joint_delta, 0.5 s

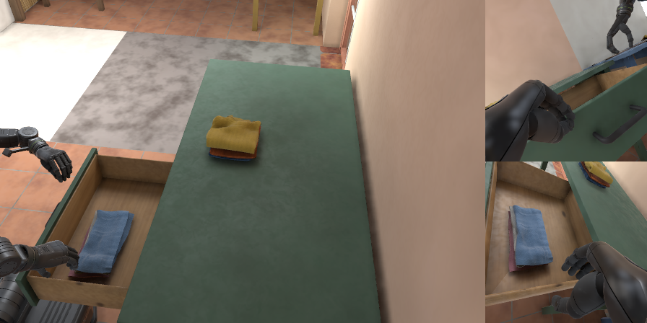R joints 31 47 -31 121 67 -75 -6, 393 -154 843, -7 5 -100, 58 82 0, 43, tips 15 18 125, 21 76 125, 4 75 125, -12 75 122, -27 78 110. L joints -50 2 30 124 115 -55 -89, 205 237 775, 53 -48 -69, -68 24 -69, 0, tips 15 -44 123, 21 -54 126, 4 -50 125, -13 -51 122, -27 -53 109. Torso joints 255. Base. Camera 967 -752 1878, -7 73 -68, 99 12 2

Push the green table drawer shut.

R499500499499499501499499t500500500i500500500m500500500l500500499 L510425467401624509259500t500498500i500502500m500500500r500499500l500500500 T501
